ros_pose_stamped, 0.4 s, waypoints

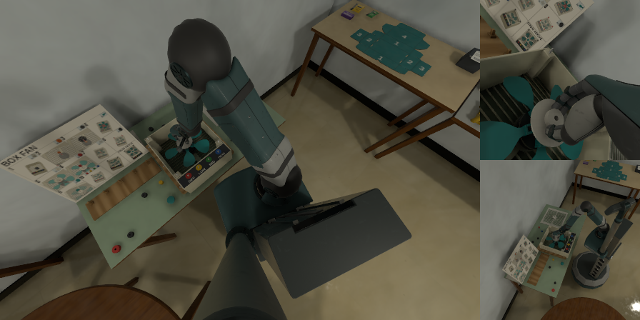R 454 275 860, 0 0 -100, 84 55 0, 25, tips 14 26 124, 24 66 125, 7 67 125. Base. Camera -8 153 1573, 34 -13 -93, -37 -93 0
pose: {position: {x: 0.4537, y: 0.2745, z: 0.8595}, orientation: {x: 0.476, y: 0.879, z: 0.001, w: 0.001}}
gripper: {position: 0.0254}
thumb: {thumb_x: 0.0140, thumb_y: 0.0262, thumb_z: 0.1240}
index: {index_x: 0.0240, index_y: 0.0658, index_z: 0.1250}
middle: {middle_x: 0.0067, middle_y: 0.0673, middle_z: 0.1251}
base: {forward: 0.0000, left: 0.0000, turn_left: 0.000}

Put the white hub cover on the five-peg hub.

pose: {position: {x: 0.4555, y: 0.2750, z: 0.8593}, orientation: {x: 0.478, y: 0.878, z: 0.000, w: 0.001}}
gripper: {position: 0.0101}
thumb: {thumb_x: 0.0160, thumb_y: 0.0440, thumb_z: 0.1191}
index: {index_x: 0.0230, index_y: 0.0567, index_z: 0.1230}
middle: {middle_x: 0.0060, middle_y: 0.0578, middle_z: 0.1218}
base: {forward: -0.0001, left: 0.0000, turn_left: 0.000}
